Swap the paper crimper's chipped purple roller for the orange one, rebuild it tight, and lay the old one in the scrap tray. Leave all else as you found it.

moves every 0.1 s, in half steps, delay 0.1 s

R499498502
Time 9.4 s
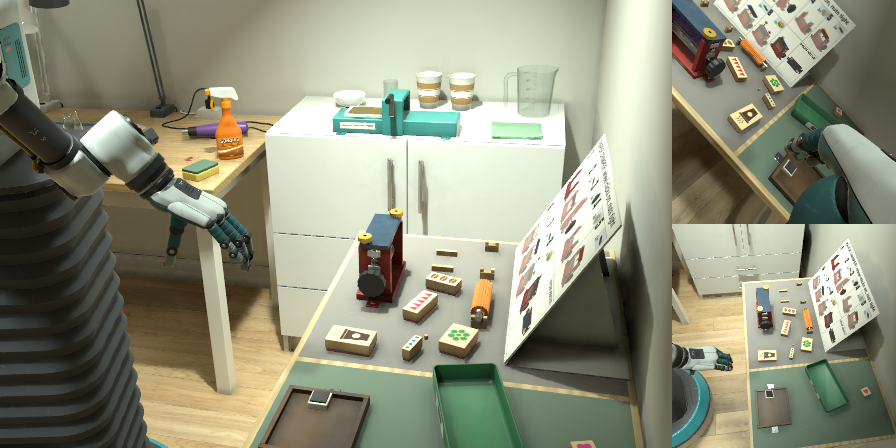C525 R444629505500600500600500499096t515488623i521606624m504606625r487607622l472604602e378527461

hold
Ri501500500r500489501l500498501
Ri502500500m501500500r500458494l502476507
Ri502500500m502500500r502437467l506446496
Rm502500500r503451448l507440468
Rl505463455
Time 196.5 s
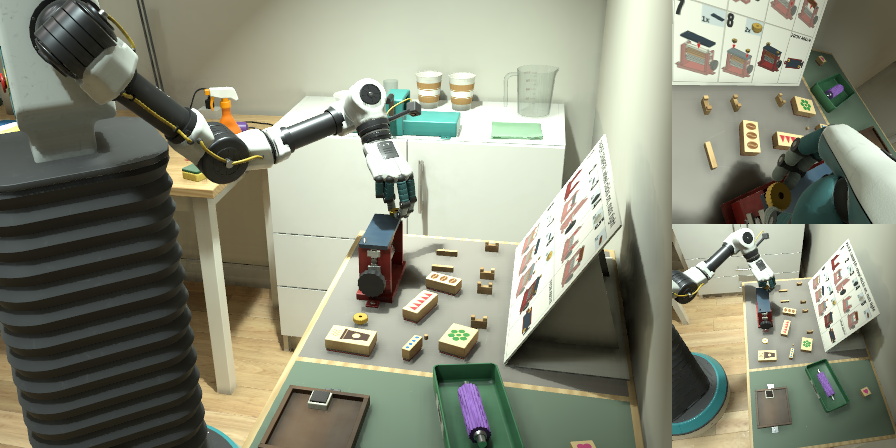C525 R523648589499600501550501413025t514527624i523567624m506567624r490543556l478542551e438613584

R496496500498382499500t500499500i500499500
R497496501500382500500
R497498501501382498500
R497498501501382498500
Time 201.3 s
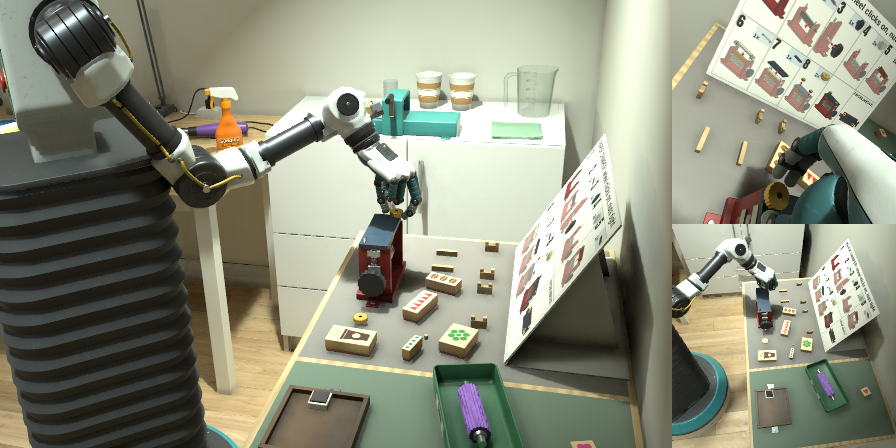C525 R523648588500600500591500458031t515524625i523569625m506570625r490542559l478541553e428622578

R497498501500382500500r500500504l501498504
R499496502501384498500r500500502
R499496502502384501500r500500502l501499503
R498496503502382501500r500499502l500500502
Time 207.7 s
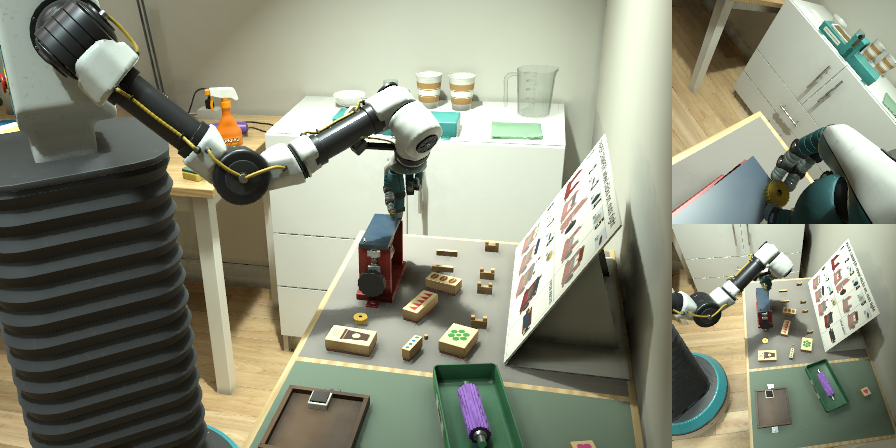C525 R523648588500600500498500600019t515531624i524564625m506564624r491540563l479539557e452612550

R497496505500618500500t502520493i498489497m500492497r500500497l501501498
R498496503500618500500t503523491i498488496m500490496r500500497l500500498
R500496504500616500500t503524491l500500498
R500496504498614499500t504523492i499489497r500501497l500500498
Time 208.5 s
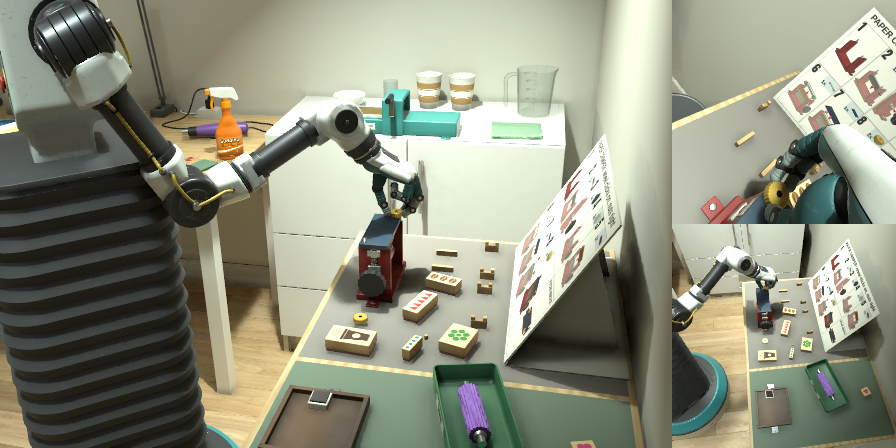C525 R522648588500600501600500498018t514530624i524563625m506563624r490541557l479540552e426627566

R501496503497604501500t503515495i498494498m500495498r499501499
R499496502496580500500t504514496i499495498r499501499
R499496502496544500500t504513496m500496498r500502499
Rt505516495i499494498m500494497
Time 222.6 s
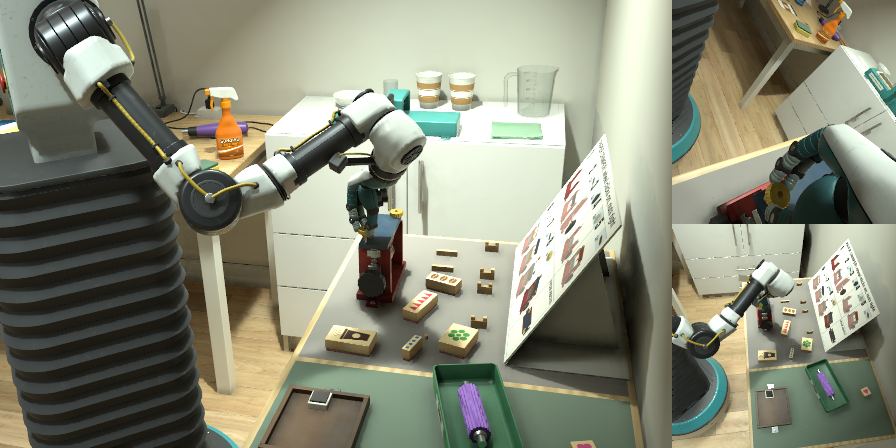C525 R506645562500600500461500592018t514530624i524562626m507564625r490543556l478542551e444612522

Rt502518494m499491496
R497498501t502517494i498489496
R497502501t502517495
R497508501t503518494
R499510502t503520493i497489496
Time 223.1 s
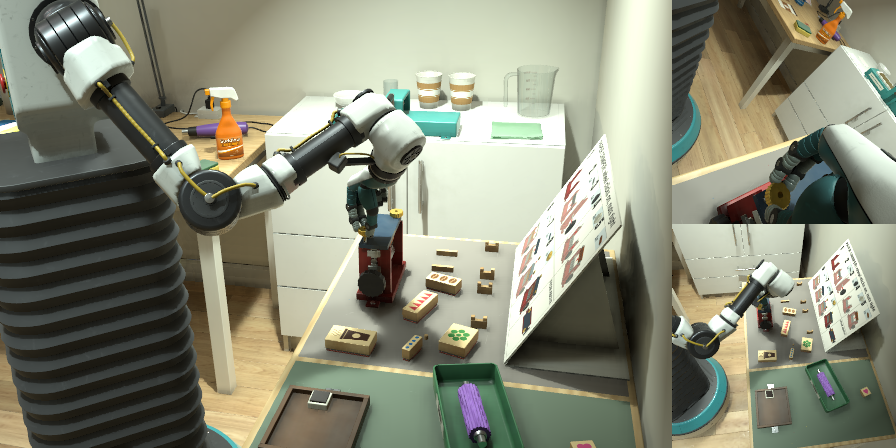C525 R506645562500600500461500592018t514530624i524562625m506564625r490543556l478542551e444612522

R499510502t503521493m500491497
R499506502
hold
hold
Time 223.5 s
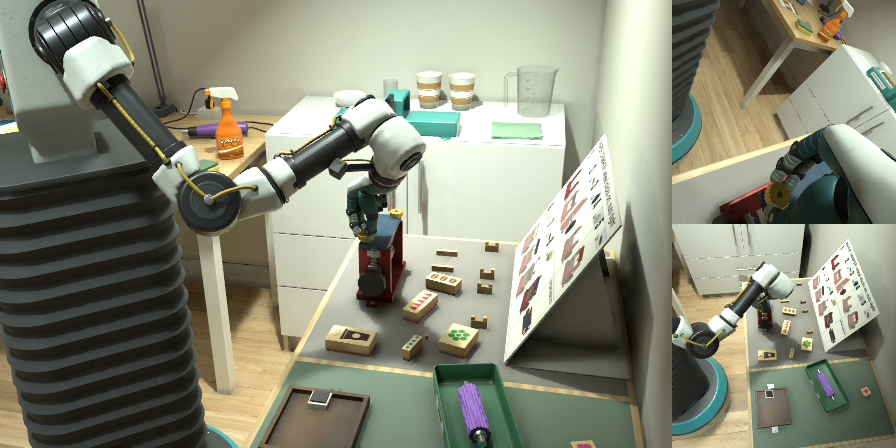C525 R506647562500600500461500592018t516530624i523563625m506563625r490543556l478542551e444613523

R500498500500540500500
R500498500500578500500
R498498499499600497500
R497498501499608497500
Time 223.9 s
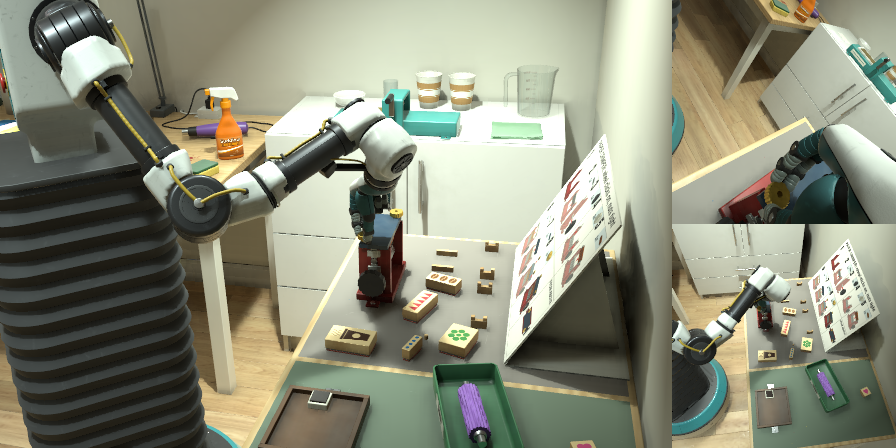C525 R506647562499600500485500599018t516530624i523563625m506563625r490543556l478542551e439613516

R499498502500608500500
R499498502500608500500
R501498503501608498500
R501498503499606497500
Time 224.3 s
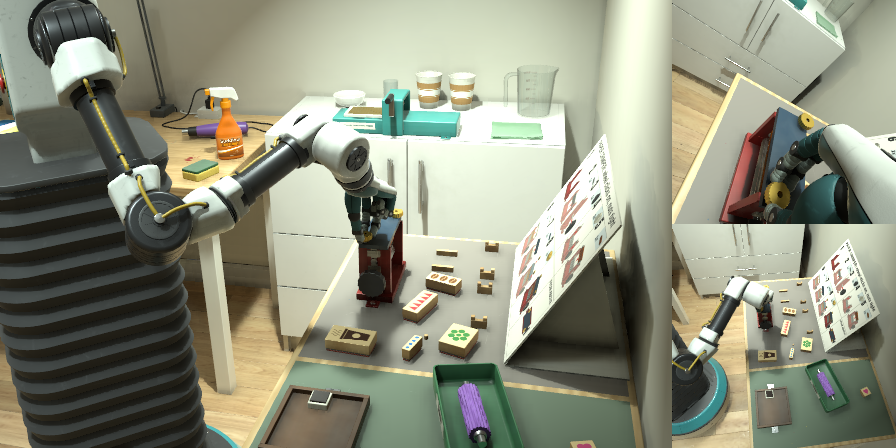C525 R506647562499600500556501583018t515530624i523563625m506563625r490543556l478542551e425616507

R500498500498604499500
R502498501498606499500
R502498501498610499500
R500498500498614499500
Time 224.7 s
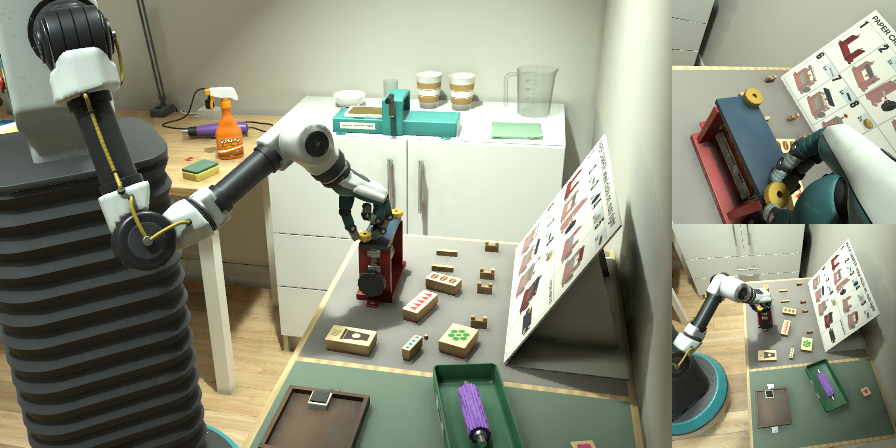C525 R506647562500600501597500523018t516530624i523563625m506563625r490543556l478542551e415630527

R500498500497616501500
R500498500497618501500
R500498500497616501500
R500498500497610501500t500520493
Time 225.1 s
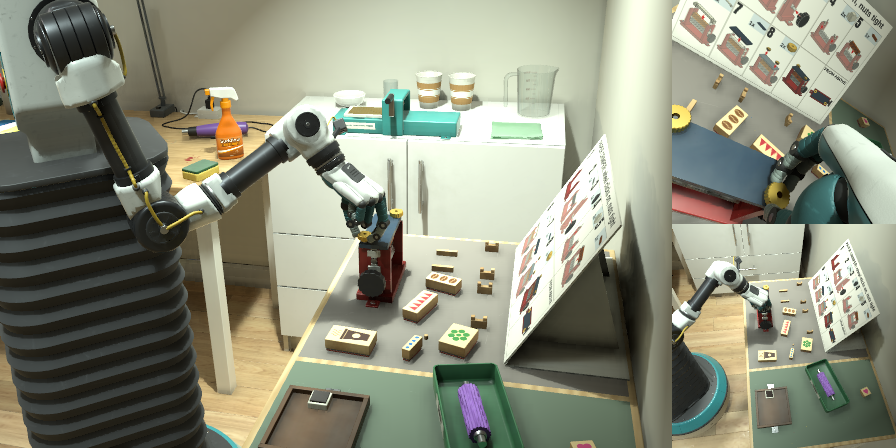C525 R506647562500600501584500446018t516530624i523563625m506563625r490543556l478542551e415633556

R500496500499594502500
R498492499500558500500
R498490499
hold
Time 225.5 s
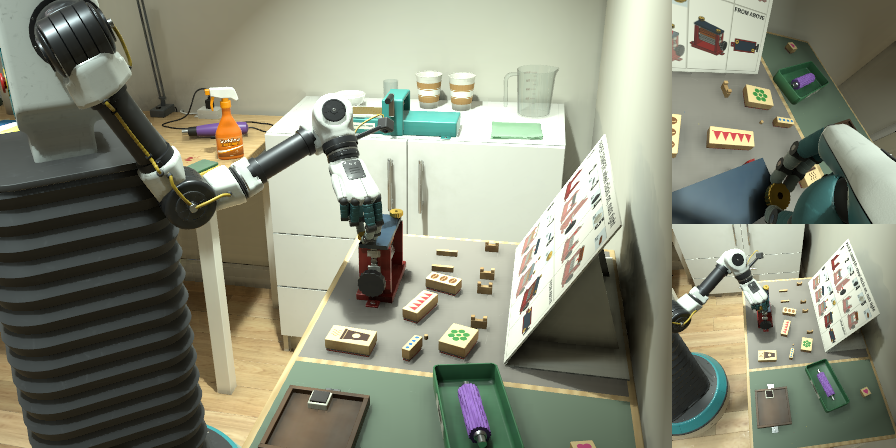C525 R506647562500600500535500406019t514529624i523562625m506563625r490543556l478542551e425628566

Rt503522493
R497490501500500500500
hold
Rt503520494i499490497
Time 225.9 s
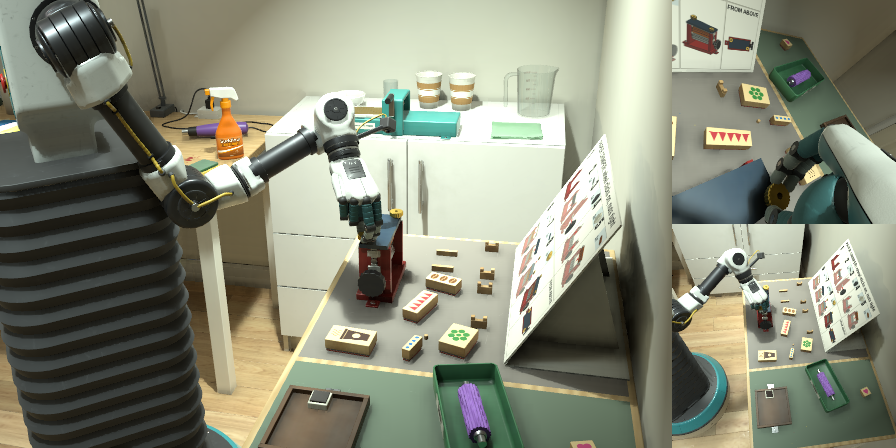C525 R506647562500600500534500406019t514529624i523562625m506563625r490543556l478542551e425627567

R497494501498488499500t501510498i499495499m500496499
R497496501498474499500t500499500i499500500m500501500
R497498501500444500500t500498500i500502500m500502500
R497500501502412501500t499496500i500504500m500504500
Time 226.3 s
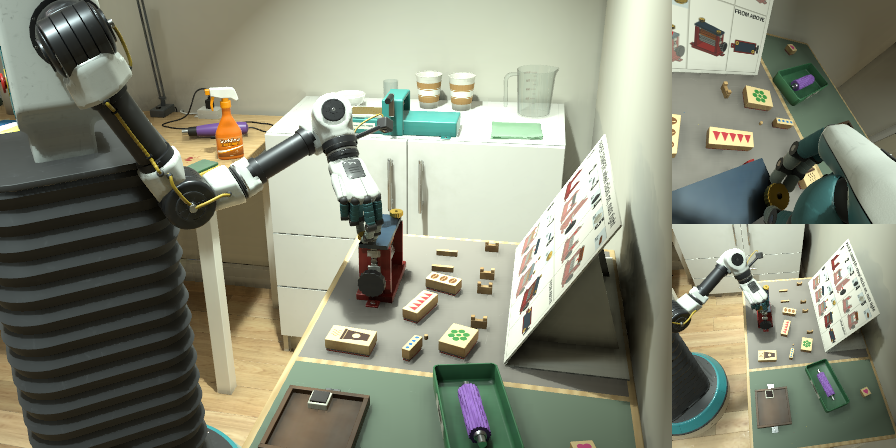C525 R506647562500600499541499409020t515528625i523563626m506564626r490543556l478542551e424628566

R496500500500390500500t499495500i500506500m500506500r500499502l500499502
R498498499501382498500t500496500i500506500r500497504l500499503
R497496501501384498500t500499500i500503500r500498506l501497504
R499496502501388498500t501500500r500500504l501499505
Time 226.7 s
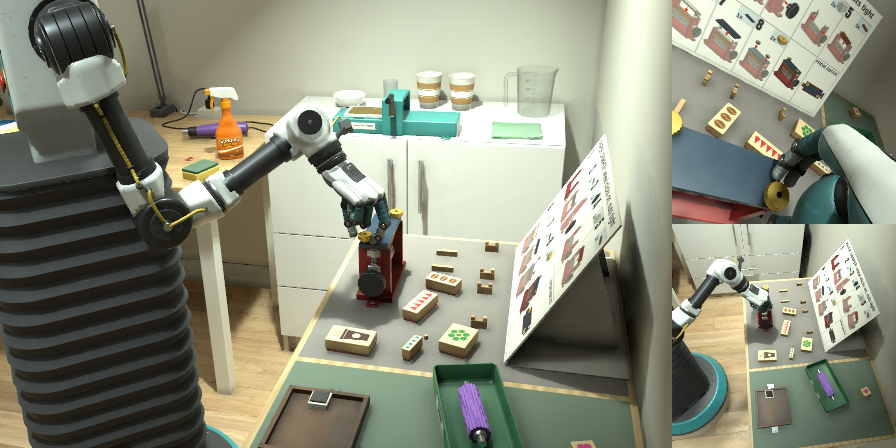C525 R506648562499600500590500456032t514523624i523569626m506570626r490541558l478541553e414633553

R498496503501390498500r500500503
R498496503502394501500r500500502l500500503
R496498502502394501500r500500502
R496498502502396501500r500500502l500500502
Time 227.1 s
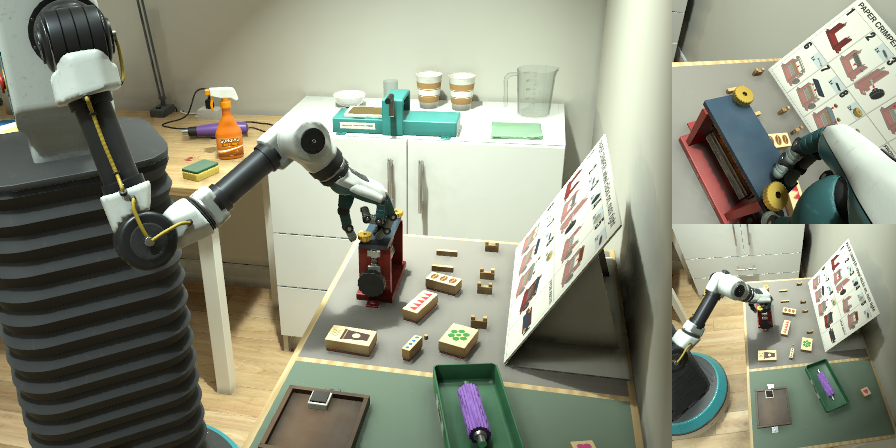C525 R506647562500600499595500531033t515523624i523570626m506571626r490541563l479539558e415629525

R498498503502396501500r500500502
R499496502503396502500
R499496502502392501500
R500496500502390501500
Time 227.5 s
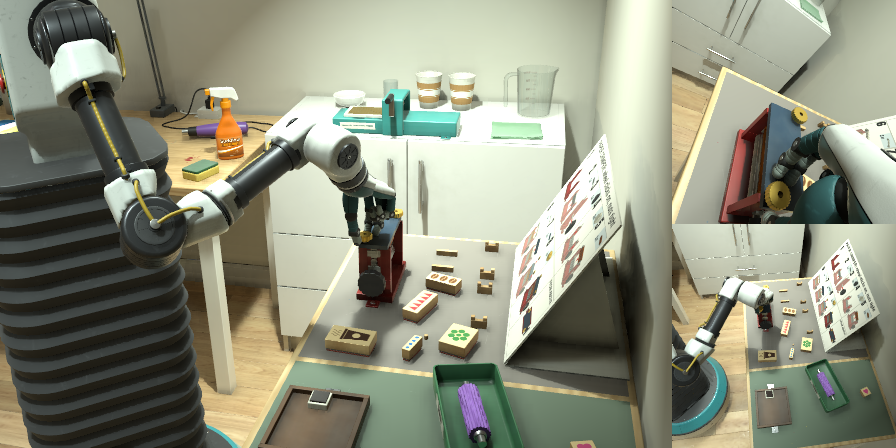C525 R506648562500600499550501587033t515523624i523570626m506571626r490541566l478539560e426616507

R501496503502386501500t500502500i501498500m500498500
R500494504503400502500t500505500i501494500m500494500
R498494503501428503500t500505500i500495500
R497496501499460502500t500501500i500499500m500498500
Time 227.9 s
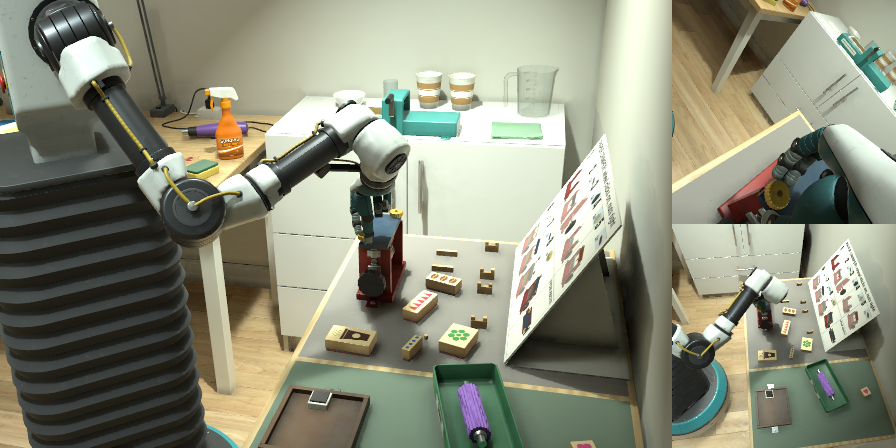C525 R506648562501600500477500597028t515525624i524567626m506568626r490541566l478539560e440613517

Rt500508498i499496499m500496498r500500499l501500499
R496496500500522500500t501516496i499491498m500493497r500500497l501500497
R497496501500562500500t501512497i499493498m500494498
R497496501500592500500t502512497r500500497l501500497
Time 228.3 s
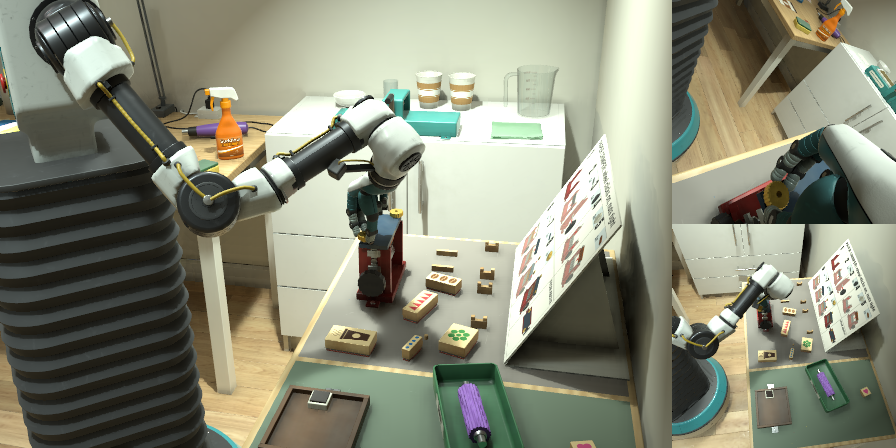C525 R506648562500600500466500594020t515529624i524564625m506563625r490541564l479539558e442613521

R497496501500602500500i499494498r500500497
R497496501500606500500t502510497l500500498
R498496503500608500500r500500497l500500498
R498496503501606498500t502507498i499495499m499497499l500500498
